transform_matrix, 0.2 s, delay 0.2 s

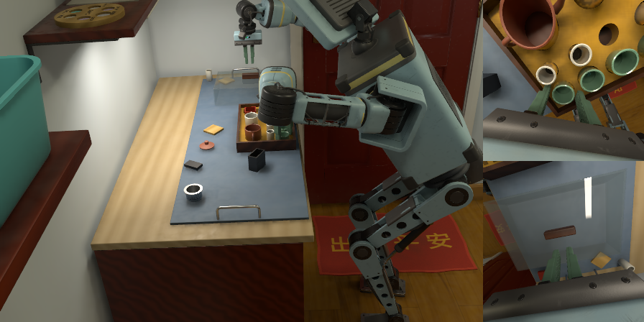R 587 -377 156, 0 0 -100, 99 14 0, 13. L 400 70 53, 0 0 -100, -58 -82 0, 48. Base. Camera 204 1681 931, 18 -84 -52, -98 -17 -7
right matrix: -0.139 0.990 0.005 0.587 0.990 0.139 -0.003 -0.377 -0.004 0.004 -1.000 0.156; gripper: 0.013
left matrix: 0.816 -0.579 -0.001 0.400 -0.579 -0.816 -0.004 0.070 0.002 0.004 -1.000 0.053; gripper: 0.048
base: 0.000 0.000 0.000

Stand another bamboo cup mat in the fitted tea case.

left gripper: 0.054
